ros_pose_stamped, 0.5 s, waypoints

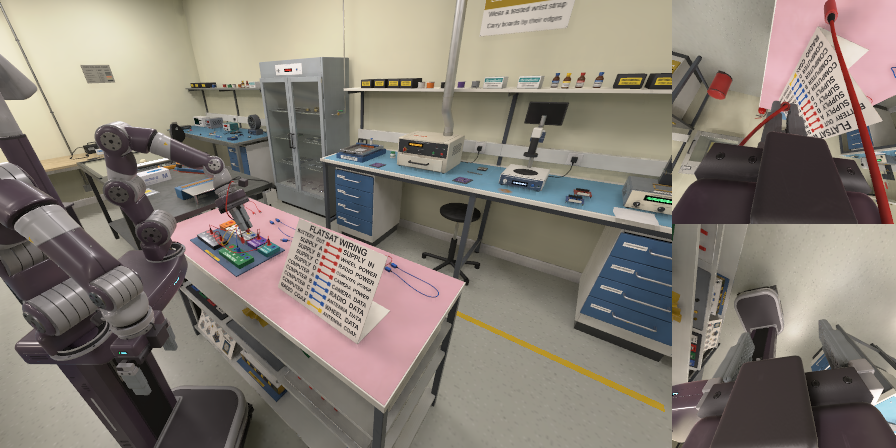R 311 -275 216, 0 0 -100, 0 -100 0, 94. L 384 185 316, 41 -27 -87, 53 85 -1, 11. Base. Camera 737 -661 773, -4 88 -47, 100 3 -3
right_pose: {position: {x: 0.3109, y: -0.2750, z: 0.2159}, orientation: {x: -1.000, y: 0.000, z: 0.002, w: 0.001}}
right_gripper: {position: 0.0940}
left_pose: {position: {x: 0.3840, y: 0.1848, z: 0.3156}, orientation: {x: 0.265, y: 0.930, z: -0.075, w: 0.243}}
left_gripper: {position: 0.0114}
base: {forward: 0.0000, left: 0.0000, turn_left: 0.000}

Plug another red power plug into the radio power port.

right_pose: {position: {x: 0.3085, y: -0.2735, z: 0.2170}, orientation: {x: -1.000, y: 0.000, z: 0.001, w: 0.000}}
left_pose: {position: {x: 0.3823, y: 0.1857, z: 0.3160}, orientation: {x: 0.265, y: 0.930, z: -0.075, w: 0.243}}
left_gripper: {position: 0.0001}
base: {forward: 0.0016, left: -0.0011, turn_left: 0.001}
